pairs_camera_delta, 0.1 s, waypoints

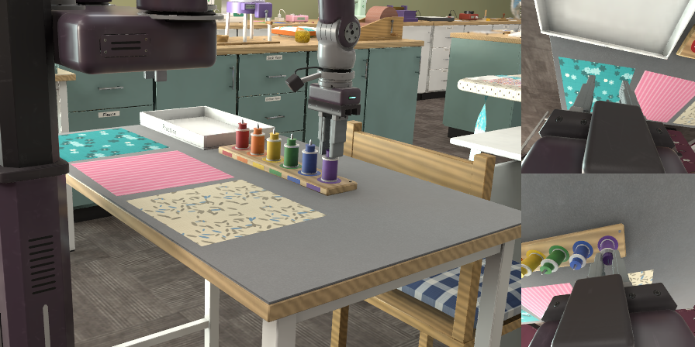R 135 -45 1267, -3 96 27, 59 24 -77, 19. L -257 -240 1606, -3 96 28, 59 24 -77, 46. Base. Camera 378, 3 -96 -28

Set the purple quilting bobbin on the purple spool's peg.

R: rotation rx=-0.2 ry=+0.2 rz=+0.2 grip=+27 | L: position x=+0 y=+0 z=+0 rotation rx=+0.0 ry=-0.5 rz=+0.0 | base forward=+1 left=+0 turn_left=+0.0
